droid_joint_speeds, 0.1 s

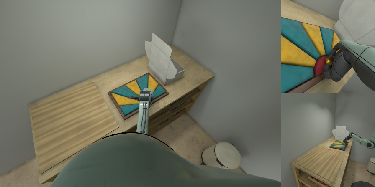R joints 21 7 97 -6 -68 10, 596 -197 36, 0 1 -100, 86 -51 0, 14, tips 22 33 129, 24 78 130, 8 54 76, -14 52 68. Torso joints 763. Base. Camera 99 -19 872, 56 -15 -82, -27 -96 0

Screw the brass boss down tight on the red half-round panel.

[-0.35, 0.08, -0.11, -0.93, -0.34, 1.54, 1.00, 0.000, 0.000, 0.000, 0.000, 0.000, 0.000, 0.000, 0.000, 0.000, 0.000, 0.000, 0.000, 0.000, 0.000, 0.000, 0.00]
